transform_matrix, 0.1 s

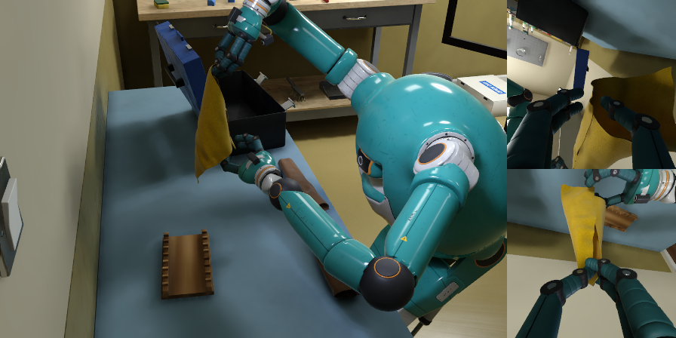R 524 -43 383, 58 21 -79, -34 94 0, 0, tips 0 -2 144, 12 -1 146, -12 3 148. L 493 -44 180, 30 -95 2, 89 27 -37, 23, tips 0 21 145, 12 -19 147, -12 -20 147. Base. Camera 688 1076 788, -18 -84 -51, -98 21 0
right matrix: -0.739 -0.341 0.582 0.524 -0.266 0.940 0.212 -0.043 -0.619 0.002 -0.785 0.383; gripper: 0.000; thumb: 0.000 -0.002 0.144; index: 0.012 -0.001 0.146; middle: -0.012 0.003 0.148
left matrix: -0.347 0.889 0.297 0.493 -0.131 0.268 -0.955 -0.044 -0.929 -0.370 0.023 0.180; gripper: 0.023; thumb: 0.000 0.021 0.145; index: 0.012 -0.019 0.147; middle: -0.012 -0.020 0.147
base: 0.000 0.000 0.000

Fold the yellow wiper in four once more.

right thumb: 0.000 0.017 0.133; index: 0.012 -0.016 0.137; middle: -0.012 -0.016 0.137
left matrix: -0.348 0.889 0.297 0.494 -0.131 0.268 -0.955 -0.044 -0.929 -0.371 0.023 0.182; gripper: 0.015; thumb: 0.000 0.016 0.145; index: 0.012 -0.013 0.147; middle: -0.012 -0.015 0.147
